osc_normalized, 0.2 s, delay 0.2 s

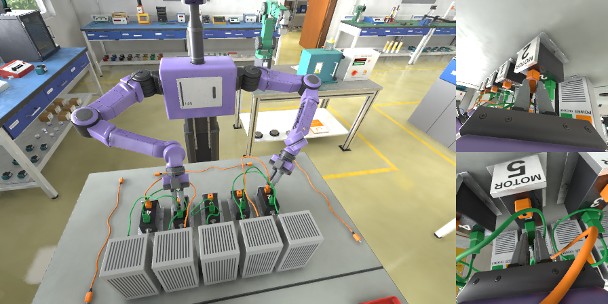R 544 -132 107, 66 0 -75, 1 100 0, 15. L 489 252 105, 38 -55 -74, 82 57 0, 15. Base. Camera 1016 -43 787, -73 15 -66, 18 98 2

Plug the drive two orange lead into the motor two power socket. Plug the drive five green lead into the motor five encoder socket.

[0.000, 0.000, -0.005, 0.000, 0.000, 0.000, 1.00, 0.005, 0.001, -0.007, 0.000, 0.006, 0.000, 1.00, 0.000, 0.000, 0.000]
